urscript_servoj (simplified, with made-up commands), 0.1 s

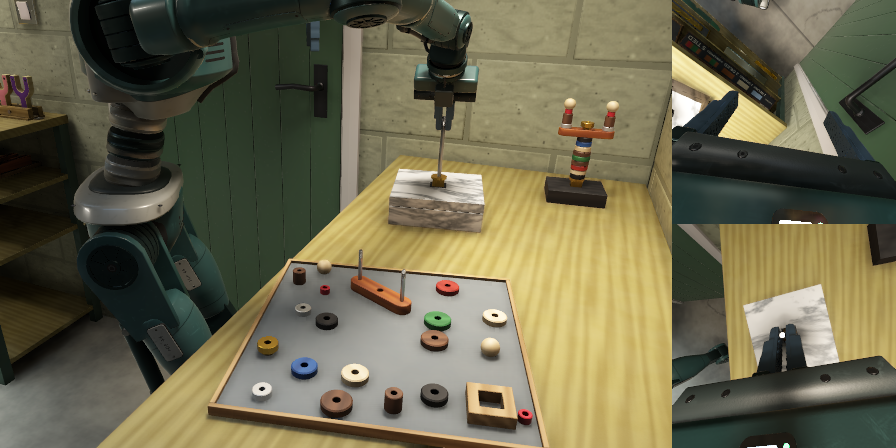R joints 102 23 -110 82 -67 48 -19, 558 -8 192, 18 46 -87, 94 -35 1, 7. L joints -5 111 21 122 116 -91 37, 330 350 305, 0 0 -100, 0 100 0, 110. Torso joints 455. Base. Camera 220 -1041 436, 11 91 -40, 99 -12 1
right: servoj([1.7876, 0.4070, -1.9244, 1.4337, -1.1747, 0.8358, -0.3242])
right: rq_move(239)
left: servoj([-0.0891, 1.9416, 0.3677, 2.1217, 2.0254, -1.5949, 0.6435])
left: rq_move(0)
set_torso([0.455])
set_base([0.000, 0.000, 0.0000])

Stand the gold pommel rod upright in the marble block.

right: servoj([1.7804, 0.4066, -1.9272, 1.4318, -1.1784, 0.8314, -0.3264])
right: rq_move(255)
set_base([0.000, 0.000, -0.0002])
